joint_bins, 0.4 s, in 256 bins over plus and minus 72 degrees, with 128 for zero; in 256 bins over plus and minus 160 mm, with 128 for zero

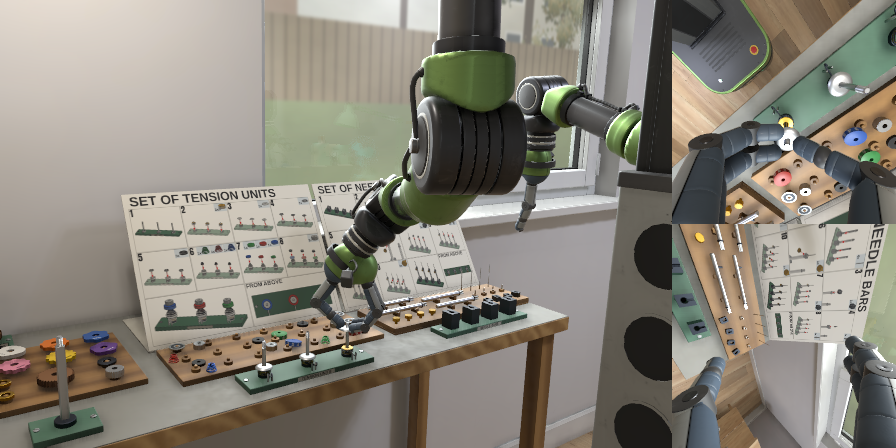R joints 5 -15 124 -5 -104 -5, 457 -267 256, 69 -8 -72, 72 4 69, 126, tips 0 -75 146, 12 74 147, -12 74 147. L joints -24 -13 91 -41 -68 -95, 386 157 58, 2 -1 -100, 67 74 1, 9, tips 0 17 129, 12 -9 131, -12 -9 131. Torso joints 814. Base. Camera -420 669 423, 84 -50 -19, -51 -86 2

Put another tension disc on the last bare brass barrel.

128 128 128 128 128 128 255 128 128 128 128 128 128 128 128 128 123 133 122 124 118 126 0 128 128 128 128 128 128 128 128 128 128 128 128 128
